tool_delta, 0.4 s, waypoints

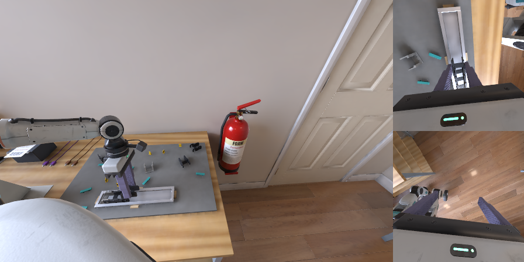R 463 265 -53, 0 100 0, 85 0 -52, 128. L -254 497 288, 1 98 -20, 8 -21 -98, 39. Base. Head 31 37. Camera 559, 0 60 80, 100 0 0

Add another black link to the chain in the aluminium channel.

L499502505500500500490 B500500500
